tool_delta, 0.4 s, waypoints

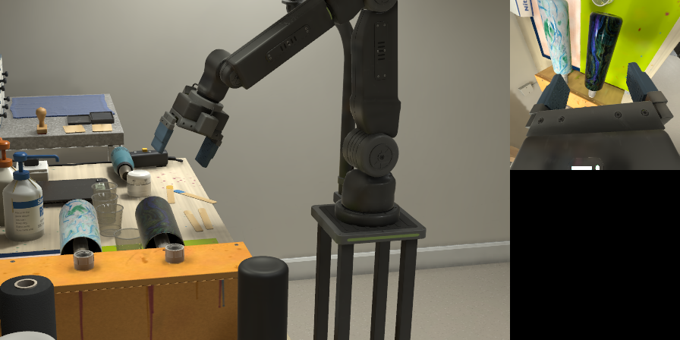R -136 436 1587, -43 90 -6, 77 40 50, 94. Camera 1502, 0 28 96, 100 -1 0

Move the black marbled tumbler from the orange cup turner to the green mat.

R422490570496495539500
